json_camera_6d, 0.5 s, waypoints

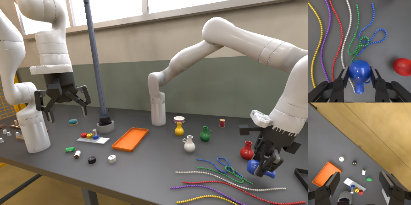R -277 44 469, 5 96 27, -93 15 -34, 85. L 335 200 466, -19 91 37, 38 -28 88, 48. Camera 397, -5 -96 -28
{"right": {"position": [-0.277, 0.044, 0.469], "rotation": [0.364, 0.239, -0.900, -0.930, 0.145, -0.338], "gripper": 0.085}, "left": {"position": [0.335, 0.200, 0.466], "rotation": [-0.906, -0.308, 0.290, 0.377, -0.278, 0.883], "gripper": 0.048}}

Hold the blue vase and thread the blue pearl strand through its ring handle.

{"right": {"position": [-0.277, 0.044, 0.469], "rotation": [0.365, 0.239, -0.900, -0.930, 0.145, -0.338], "gripper": 0.085}, "left": {"position": [0.338, 0.200, 0.464], "rotation": [-0.964, -0.162, -0.211, -0.164, -0.265, 0.950], "gripper": 0.038}}
